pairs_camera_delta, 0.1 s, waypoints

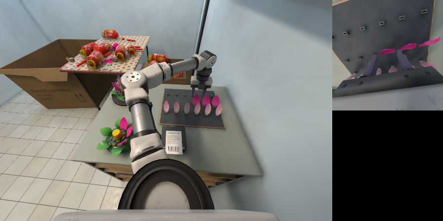R 197 -98 697, 1 64 77, 100 6 -6, 52. Base. Head 0 50. Camera 568, 0 -64 -77

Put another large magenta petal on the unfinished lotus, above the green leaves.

position x=-1 y=+18 z=+24 rotation rx=-0.2 ry=-0.5 rz=-0.7 | base forward=+0 left=+0 turn_left=+0.0 | head pan=-0.2 tilt=-0.1
